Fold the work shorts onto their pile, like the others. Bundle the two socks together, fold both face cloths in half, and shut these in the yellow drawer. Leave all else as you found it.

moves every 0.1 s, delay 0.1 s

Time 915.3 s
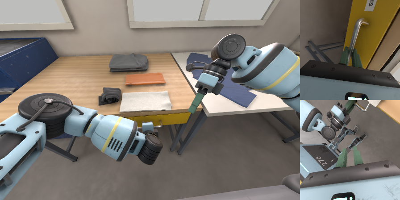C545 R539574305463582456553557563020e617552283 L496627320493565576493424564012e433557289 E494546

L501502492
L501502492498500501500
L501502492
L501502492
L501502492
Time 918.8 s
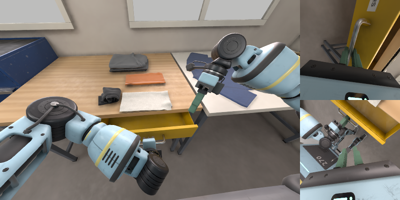C545 R539573305463582456553557563020e617552283 L499627297493575566492434575012e435560288 E494546

L501502492498501500500
L501502492498501500500
L501502492497501501500
L501502492
L501502492498501501500
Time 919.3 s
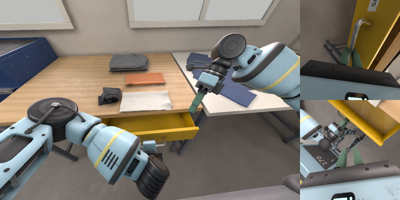C545 R539573305463582456553557563020e617552283 L499627294494577564492436576012e436560288 E494546

L501502492498501500500
L501502492497501500500e503498500
L501502492e506497500
L501502492498500501500e506499500
L501502492497500501500e504499500
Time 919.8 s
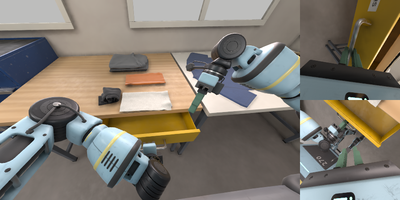C545 R539573305463582456553557563020e617552283 L499627291494578562491438578012e437560288 E494546

L501502492e503498501
L501502492498501501500e504498501
L501502492498501501500e504498501
L501502492498501500500e502497501
L501502492497501500500e503498500
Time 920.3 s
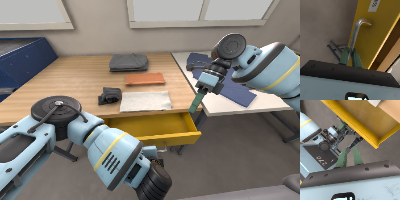C545 R539573305463582456553557563020e617552283 L500627287494580560491440579012e438559289 E494546

L501502492
L501502492498501501500
L501502492498501501500
L501502492
L501502493498501501500
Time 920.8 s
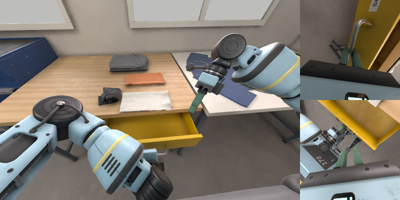C545 R539573305463582456553557563020e617552283 L500627284494581558491442581012e440559289 E494546

L501502492
L501502492498501500500
L501502492497501500500
L501502493
L501502492
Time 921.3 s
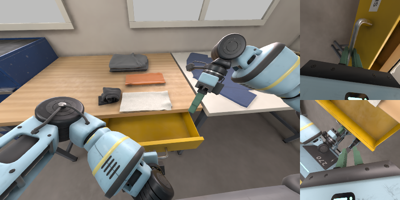C545 R539573305463582456553557563020e617552283 L500628281495583556491444582012e440560288 E494546

L501502492498501501500
L501502492e505498500
L501502492498501501500e506496501
L501502492e505497501
L501502492498501501500e503499501
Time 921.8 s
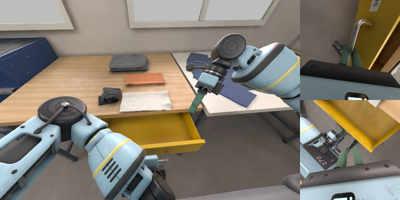C545 R539573305463582456553557563020e617552283 L501628278495583555491445583012e442559289 E494546

L501502492497501501500e504498500
L501502492e503498501
L501502492498501500500e505498500
L501502492e505498500
L500502493498501501500e504499500
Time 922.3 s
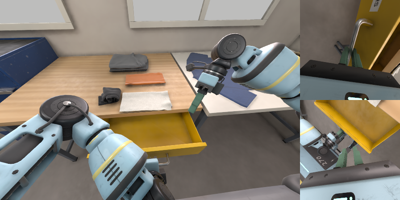C545 R539573305463582456553557563020e617552283 L501628275495585553491447584012e444558289 E494546

L500502493
L500502492498501501500
L501502492
L501502492498501501500
L501502492497501501500
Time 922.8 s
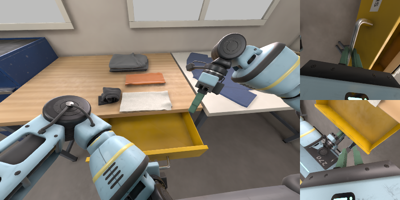C545 R539573305463582456553557563020e617552283 L501627271495586551491448585012e446559288 E494546

L501502492
L501502492498501500500
L501502492
L501502492498501501500
L501502492498501501500
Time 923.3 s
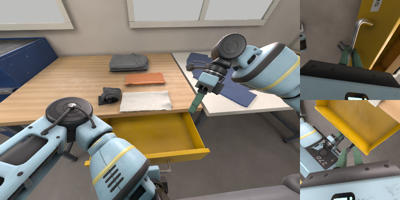C545 R539573305463582456553557563020e617552283 L502627268495587549491450586012e447560288 E494546

L501502492498501500500
L501502492498501500500
L501502493498501501500
L501502493498501501500
L501502492498501500500
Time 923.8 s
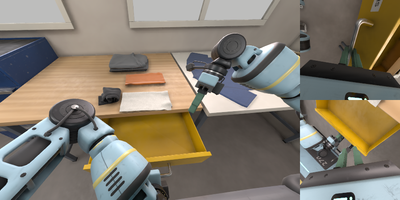C545 R539573305463582456553557563020e617552283 L502628265495588548491452587012e448561288 E494546

L501502492498501500500
L501502492498501501500
L501502492498501501500
L501502492498501500500
L501502492498501500500
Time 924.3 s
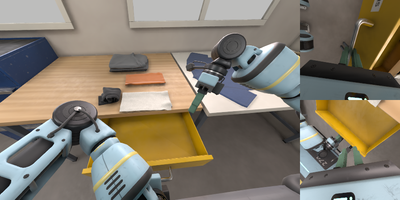C545 R539573305463582456553557563020e617552283 L502628261496589546491454588012e449563287 E494546

L501502493498501501500
L501502493498501501500
L501502493
L501502492498501500500
L501502492
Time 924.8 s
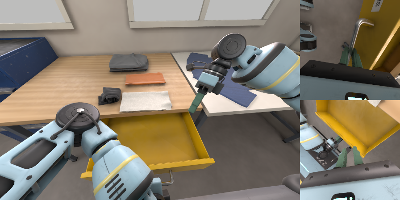C545 R539573305463582456553557563020e617552283 L503628258496590544490456589012e450564287 E494546

L501502492498501501500
L501502492497501501500
L501502492
L501502492498501500500
L501502492
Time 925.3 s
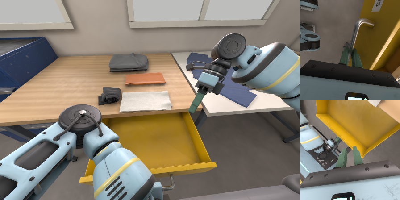C545 R539573305463582456553557563020e617552283 L503628255496591542490458590012e452566286 E494546

L501502492498501501500
hold
L500502497
L500502498499501500500
hold
L500500500500500500500
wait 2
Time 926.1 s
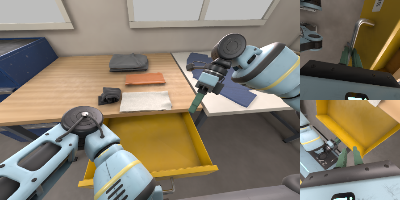C545 R539573305463582456553557563020e617552283 L503628253496591541490459591012e452567286 E494546

hold
hold
L500500500500500500513
hold
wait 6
L501500498497501500500
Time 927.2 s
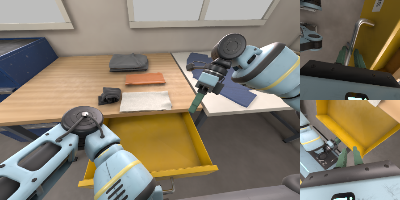C545 R539573305463582456553557563020e617552283 L503628253496591541490459591025e452567286 E494546

L501500496493501500500
L501496496490501499500
R500500500500500500503 L501490496488500499500
R500500502502497499500 L501480496486500499500
R501501505504494499506 L500471497485500499497
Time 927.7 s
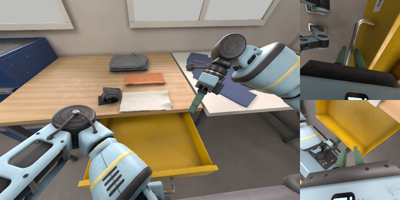C545 R539573305464582456553557563023e617552283 L503624251497597525491474596025e447566286 E494546

R500501510506491498500 L496461500484500499500
R500501515507489498503 L494454503485500499503
R498501517507490498500 L492461508490500499500e476476505
R498503517507491498503e488490509 L489472515494500500505e476468504
R496504518506491498500e488486509 L487478525e473472501
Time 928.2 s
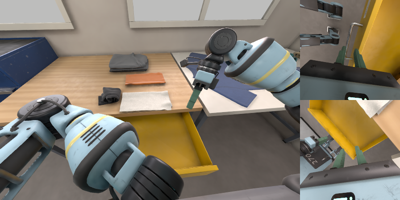C545 R539574313475589461541546579035e610549289 L500603255499600501491499600030e432554289 E494546

R494504520506492498503e486486509 L486480533499500500505e470481498
R492506521506492498500e484491510 L484482541
R491507521506492498503e482495510 L483484546500499500504
R491508522506492498500e481493510 L483487550
R491507523506492498503e483488508 L483489551500500500505
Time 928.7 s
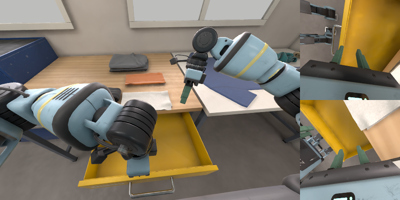C545 R535577324483593467529536589041e601544294 L491594277499600500490500600039e416546287 E494546

R491508522506492498500e482491508 L482492551
R491507522506492498503 L483494550500500500500
R492507521506492498500 L485497547499500500500
R493507521506493498500 L486500545499500500505
R493507521505493499500 L486500544
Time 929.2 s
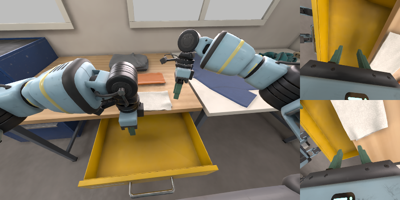C545 R530581336491596475516526595047e591542298 L482591304499600498491502600049e409545285 E494546

R493507520505493499504 L486500543499500500500
R494507520505493499500 L486500544
R494507520505493498500 L487500544499500499504
R494507520505494498500 L488500544
R493507520505494499504 L488500545500500500500
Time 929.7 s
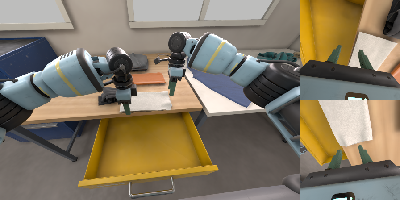C545 R527585347496598482504518598051e581542301 L474592328500600495491505599053e413545286 E494546

R494507520505493499500 L488500545500500500500
R494507520505493498500 L489500545499500500504
R494506519505494498500 L490501543
R495506517505494499503 L491501539
R497505513504495499500 L493501531
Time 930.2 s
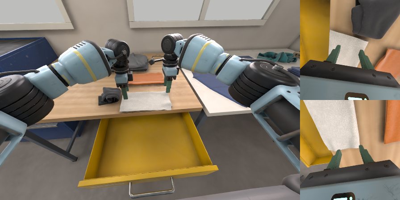C545 R523589357500600491492509599058e571542302 L468592351501600492491508599057e428542289 E494546

R498504509503497499500 L496500522
R498502505 L499499512
hold
L500500501500500500500
hold
